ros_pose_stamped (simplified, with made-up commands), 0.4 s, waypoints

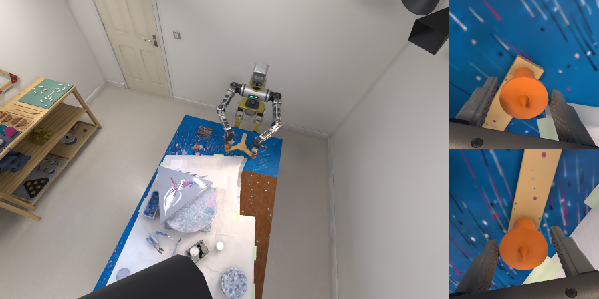R 581 -125 829, 0 0 -100, 55 83 0, 62. L 580 148 830, 0 0 -100, 97 -22 0, 62. Base. Camera 1725 28 2489, -55 -9 -83, -26 96 7
right_pose: {position: {x: 0.5810, y: -0.1249, z: 0.8292}, orientation: {x: 0.287, y: 0.958, z: 0.001, w: 0.000}}
right_gripper: {position: 0.0623}
left_pose: {position: {x: 0.5799, y: 0.1476, z: 0.8297}, orientation: {x: -0.782, y: -0.623, z: -0.002, w: 0.000}}
left_gripper: {position: 0.0623}
base: {forward: 0.0000, left: 0.0000, turn_left: 0.000}

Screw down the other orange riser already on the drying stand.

right_pose: {position: {x: 0.5811, y: -0.1250, z: 0.8290}, orientation: {x: 0.094, y: 0.996, z: 0.001, w: 0.000}}
right_gripper: {position: 0.0089}
left_pose: {position: {x: 0.5799, y: 0.1475, z: 0.8296}, orientation: {x: -0.645, y: -0.764, z: -0.002, w: 0.000}}
left_gripper: {position: 0.0134}
base: {forward: 0.0001, left: 0.0000, turn_left: 0.000}
